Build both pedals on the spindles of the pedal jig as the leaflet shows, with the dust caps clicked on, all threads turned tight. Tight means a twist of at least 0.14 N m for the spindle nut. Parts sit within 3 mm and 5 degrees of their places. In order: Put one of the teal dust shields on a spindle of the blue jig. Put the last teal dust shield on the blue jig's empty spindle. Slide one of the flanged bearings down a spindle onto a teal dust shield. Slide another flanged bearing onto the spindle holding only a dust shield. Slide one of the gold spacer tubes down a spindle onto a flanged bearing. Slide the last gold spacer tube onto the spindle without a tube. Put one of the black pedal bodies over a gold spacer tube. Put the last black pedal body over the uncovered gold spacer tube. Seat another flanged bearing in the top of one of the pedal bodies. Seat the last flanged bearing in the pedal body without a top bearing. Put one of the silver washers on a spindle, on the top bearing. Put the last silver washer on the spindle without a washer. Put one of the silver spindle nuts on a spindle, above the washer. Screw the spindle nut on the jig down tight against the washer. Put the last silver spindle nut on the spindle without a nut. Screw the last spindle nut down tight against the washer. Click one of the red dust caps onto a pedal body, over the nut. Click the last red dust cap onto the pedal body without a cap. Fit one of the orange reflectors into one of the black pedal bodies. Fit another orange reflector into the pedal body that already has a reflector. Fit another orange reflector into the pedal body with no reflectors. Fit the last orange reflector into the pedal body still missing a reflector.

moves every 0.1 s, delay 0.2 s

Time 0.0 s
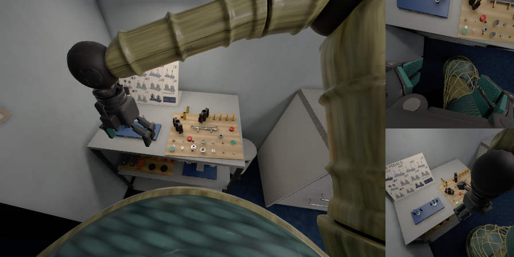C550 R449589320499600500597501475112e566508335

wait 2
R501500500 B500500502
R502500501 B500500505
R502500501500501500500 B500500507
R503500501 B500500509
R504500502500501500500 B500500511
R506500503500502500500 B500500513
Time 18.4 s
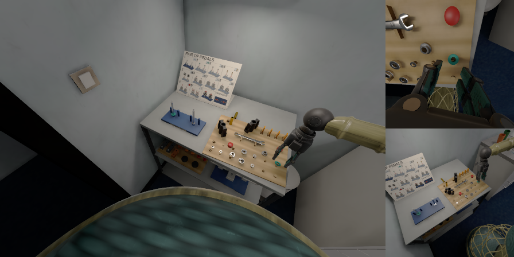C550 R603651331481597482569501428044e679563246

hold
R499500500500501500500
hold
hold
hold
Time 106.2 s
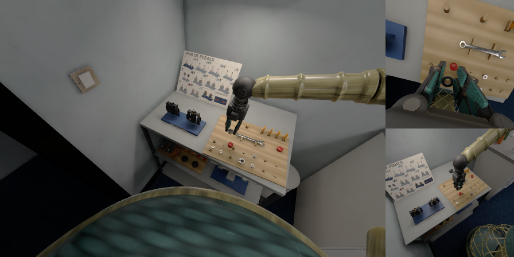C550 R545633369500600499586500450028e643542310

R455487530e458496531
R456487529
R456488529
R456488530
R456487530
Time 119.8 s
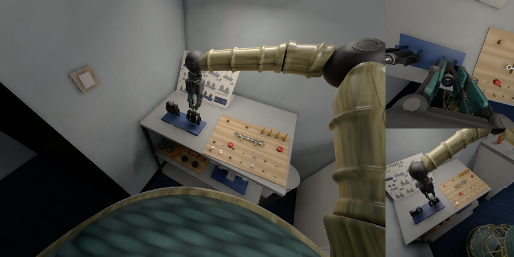C550 R501625402500600500586500450028e599541339

R500509500
R500509500
R499509500
R499505499
R499503499
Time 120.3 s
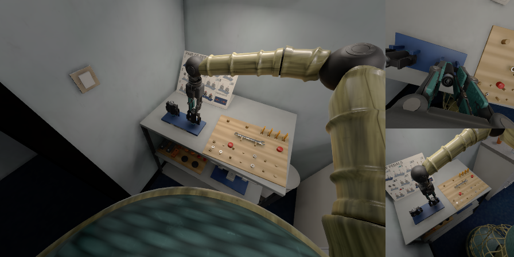C550 R501631402500600500586500450028e599544340

hold
hold
hold
R499499499500500500510
hold
hold
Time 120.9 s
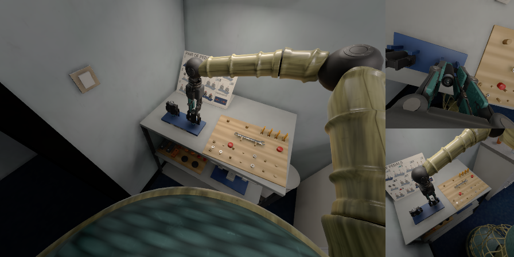C550 R501632402500600500586500450028e599544340

R500500500
hold
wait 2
R500494500
R500487500
R501477499
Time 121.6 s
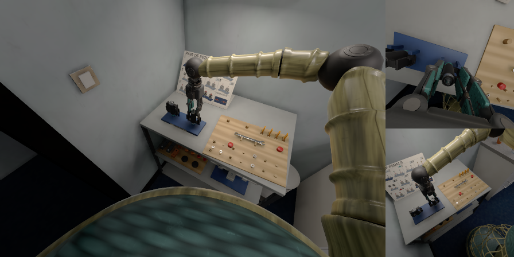C550 R501632402500600500586500450038e599544340

R503469497
R509470493
R517478489500500500494
R527492482
R535503477
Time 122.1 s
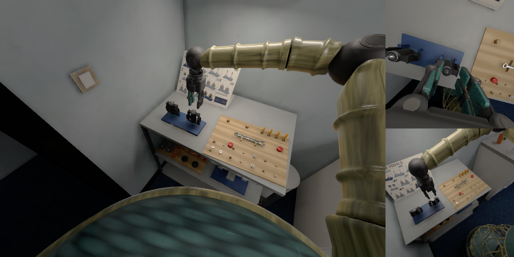C550 R503619401500600500586500450038e602538337

R539510474
R541514472
R541516471
R541517471e538509475
R542517471e538511473
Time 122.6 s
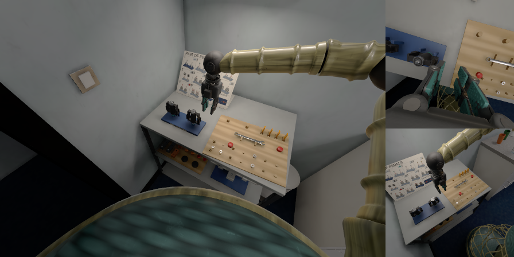C550 R521621388499600501586501450032e621536326

R542516471e536508471
R541515471e536508469
R541516472e535508467
R541516472e533510466
R542516471e533511463
